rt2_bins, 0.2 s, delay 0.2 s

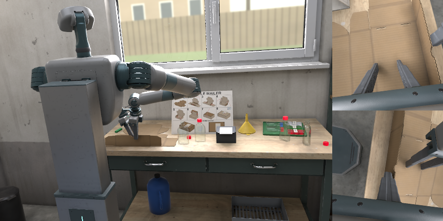R 468 -49 65, 19 14 -97, 98 2 20, 0. L 584 -4 18, 0 -38 -93, -100 -1 0, 55. Base. Camera -1142 -631 690, 94 22 -26, 20 -98 -8

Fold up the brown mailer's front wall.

0 136 128 111 127 144 127 255 128 128 128 128 128 128 144 128 128 128
